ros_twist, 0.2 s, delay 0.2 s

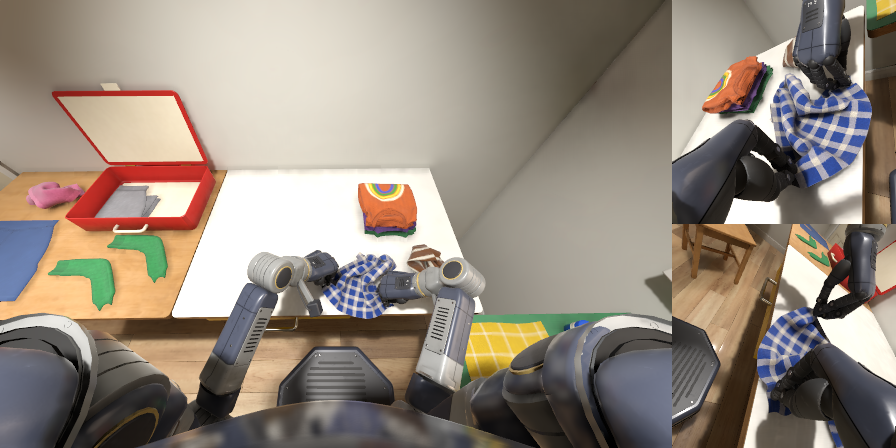R 297 -149 775, 0 0 -100, 24 97 0, 0, tips 13 52 122, 22 47 125, 2 49 125, -12 47 122, -27 49 109. L 343 30 814, 0 0 -100, -64 76 0, 0, tips 14 -43 124, 22 -49 125, 8 -51 127, -12 -47 121, -28 -49 109. Base. Head 0 54. Camera 104 0 1430, 58 0 -81, 0 -100 0

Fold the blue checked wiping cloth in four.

right_twist: {linear: {x: 0.012, y: 0.001, z: 0.033}, angular: {x: 0.00, y: 0.01, z: -0.07}}
right_gripper: {position: 0.000}
right_thumb: {thumb_x: 0.000, thumb_y: 0.000, thumb_z: 0.000}
right_index: {index_x: 0.000, index_y: 0.000, index_z: 0.000}
right_middle: {middle_x: 0.000, middle_y: 0.000, middle_z: 0.000}
right_ring: {ring_x: 0.000, ring_y: 0.000, ring_z: 0.000}
right_little: {little_x: 0.000, little_y: 0.000, little_z: 0.000}
left_twist: {linear: {x: 0.007, y: 0.007, z: 0.011}, angular: {x: 0.00, y: 0.00, z: 0.04}}
left_gripper: {position: 0.000}
left_thumb: {thumb_x: 0.000, thumb_y: 0.000, thumb_z: 0.000}
left_index: {index_x: 0.000, index_y: 0.000, index_z: 0.000}
left_middle: {middle_x: 0.000, middle_y: 0.000, middle_z: 0.000}
left_ring: {ring_x: 0.000, ring_y: 0.000, ring_z: 0.000}
left_little: {little_x: 0.000, little_y: 0.000, little_z: 0.000}
cmd_vel: {linear: {x: 0.000, y: 0.000}, angular: {z: 0.00}}
head: {pan: 0.00, tilt: 0.00}
